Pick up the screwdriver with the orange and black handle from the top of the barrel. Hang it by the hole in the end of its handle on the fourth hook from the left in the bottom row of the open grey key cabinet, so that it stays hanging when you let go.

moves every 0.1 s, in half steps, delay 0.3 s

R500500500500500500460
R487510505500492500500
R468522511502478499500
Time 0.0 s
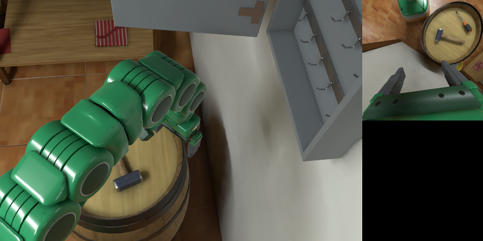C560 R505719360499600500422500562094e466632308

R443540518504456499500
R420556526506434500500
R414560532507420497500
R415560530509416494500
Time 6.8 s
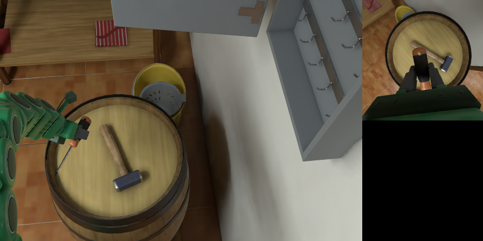C560 R436772391532590528589482458033e421659333

R568396456507536475500
R568396456510534477500
R572398454510532477500
R573400456509532475500
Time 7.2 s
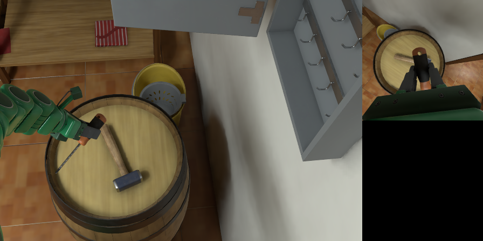C560 R452747380554582521569472433033e418646316

R573400456512530476500
R575400455514528475500
R575400457514526475500
R576400459513526478500
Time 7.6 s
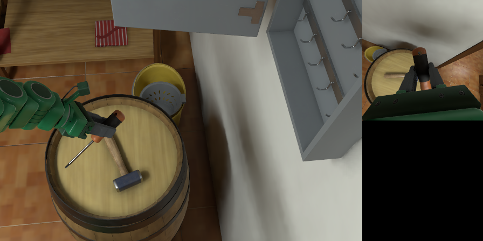C560 R467725371570570513547469417033e415639306

R576400459513524478500
R577402461513520478500
R580402462513518480500
R580402462512518480500
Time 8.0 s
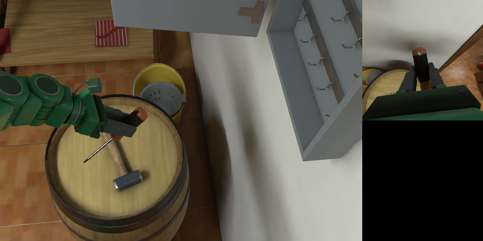C560 R484704362582557506526472407033e415635298

R580404464512516480500
R581406466510514481500
R582406467510512483500
R582406469509510486500
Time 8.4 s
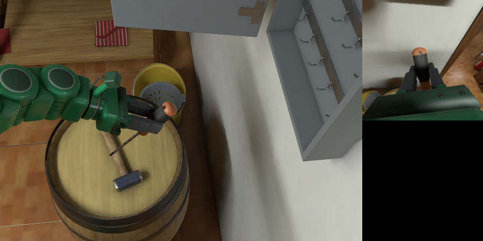C560 R498686355588547501513478403033e416633294

R585406470507508486500
R587408474507508486500
R588410478507508486500
R588414484506506489500
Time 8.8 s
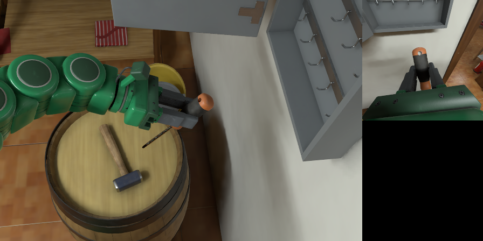C560 R516666348592538497503485401033e422629291

R579428492503504490500
R566440499501502493500
R548460502
R531474503
